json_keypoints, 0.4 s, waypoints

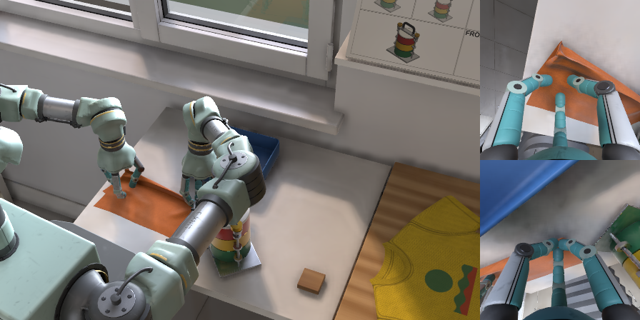R 529 -16 23, -26 -3 -97, -79 -57 23, 1, tips 0 -11 146, 5 2 147, -9 2 147. L 488 187 16, 0 0 -100, 85 -52 0, 29, tips 0 22 147, 19 -11 147, -20 -11 146. Base. Camera -309 -677 1205, 60 38 -70, 50 -86 -4
{"right": {"points": [560.7, -12.5, 138.4, 537.9, -9.8, 20.1, 521.1, -21.9, 25.0], "thumb": [0.0, -11.0, 146.4], "index": [4.8, 2.5, 147.0], "middle": [-9.3, 1.7, 146.6]}, "left": {"points": [488.1, 187.0, 135.5, 508.6, 173.8, 15.5, 466.9, 199.3, 15.5], "thumb": [0.0, 21.8, 146.8], "index": [19.3, -11.4, 146.6], "middle": [-20.1, -11.0, 146.5]}, "base": [0.0, 0.0, 0.000]}

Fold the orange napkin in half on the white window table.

{"right": {"points": [560.9, -12.2, 138.3, 546.4, -3.4, 17.6, 512.7, -27.7, 27.5], "thumb": [0.0, 10.3, 132.9], "index": [-22.8, -12.8, 123.5], "middle": [19.4, -10.7, 125.2]}, "left": {"points": [491.0, 188.2, 135.9, 514.9, 172.5, 15.9, 466.1, 202.9, 16.0], "thumb": [0.0, 28.1, 146.6], "index": [26.2, -14.3, 146.6], "middle": [-23.1, -13.7, 146.5]}, "base": [0.0, 0.1, 0.000]}
